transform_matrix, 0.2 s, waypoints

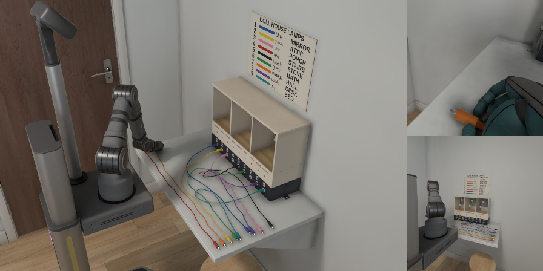R 362 365 -2, -1 56 -83, 100 1 0, 9, tips 15 24 90, 15 55 91, 6 37 62. Base. Camera -234 -1272 1189, 40 74 -54, 88 -47 0
matrix: -0.012 1.000 -0.007 0.362 0.831 0.014 0.556 0.365 0.556 0.001 -0.831 -0.002; gripper: 0.009; thumb: 0.015 0.024 0.090; index: 0.015 0.055 0.091; middle: 0.006 0.037 0.062
base: 0.000 0.000 0.000

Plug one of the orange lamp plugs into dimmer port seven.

matrix: -0.010 1.000 -0.008 0.362 0.831 0.013 0.556 0.365 0.556 -0.002 -0.831 -0.003; gripper: 0.006; thumb: 0.014 0.027 0.091; index: 0.015 0.052 0.092
